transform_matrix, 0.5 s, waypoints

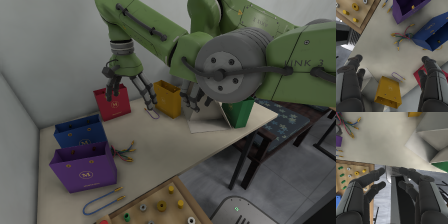R 349 95 233, 1 0 -100, -5 -100 0, 29, tips 18 -22 146, 18 23 147, -18 23 147, -18 -23 147. L 512 233 236, 1 0 -100, 90 43 1, 126, tips 19 74 147, 18 -74 146, -18 -73 147, -18 74 147. Base. Camera 106 452 509, 59 -55 -59, -69 -72 -2
right matrix: 0.999 -0.050 0.005 0.349 -0.050 -0.999 -0.004 0.095 0.005 0.003 -1.000 0.233; gripper: 0.029; thumb: 0.018 -0.022 0.146; index: 0.018 0.023 0.147; middle: -0.018 0.023 0.147; ring: -0.018 -0.023 0.147
left matrix: -0.429 0.903 0.009 0.512 0.903 0.429 0.000 0.233 -0.003 0.008 -1.000 0.236; gripper: 0.126; thumb: 0.019 0.074 0.147; index: 0.018 -0.074 0.146; middle: -0.018 -0.073 0.147; ring: -0.018 0.074 0.147
base: 0.000 0.000 0.000

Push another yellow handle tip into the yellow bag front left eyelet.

right matrix: 0.999 -0.050 -0.002 0.356 -0.050 -0.999 -0.003 0.095 -0.002 0.003 -1.000 0.231; thumb: 0.018 -0.023 0.146
left matrix: -0.429 0.903 0.002 0.519 0.903 0.429 0.001 0.232 0.000 0.002 -1.000 0.233; thumb: 0.019 0.075 0.146; index: 0.018 -0.074 0.147; middle: -0.018 -0.074 0.147
base: 0.099 -0.014 -0.016
